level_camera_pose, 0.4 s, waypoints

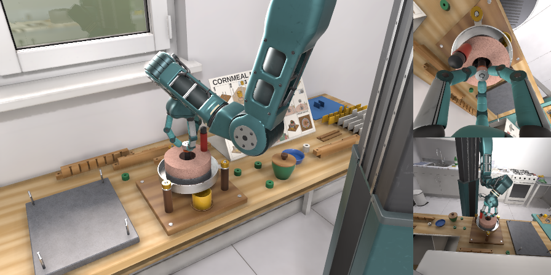R -65 465 787, 0 100 0, -58 0 -81, 26, tips 0 -21 153, 19 11 152, -18 11 152. Base. Camera 633, -1 50 87, 100 2 0
R484616447500600500442500419026t500500500i500500500m500500500 B500500500

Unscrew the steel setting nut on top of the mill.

R484616447500600500457500410008t500513495i486492493m515492493
